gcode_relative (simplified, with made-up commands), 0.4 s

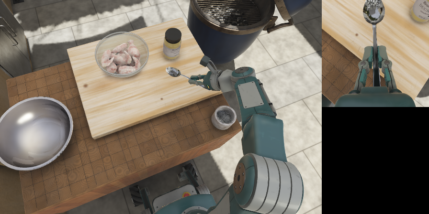R 516 -167 182, 60 47 -65, 65 -76 5, 7. Base. Camera 181 127 876, 36 -18 -91, -37 -93 4

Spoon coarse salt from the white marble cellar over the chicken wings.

G91 G1 X80.1 Y47.8 Z6.9 A-3.2 B1.8 C6.9 S0.0
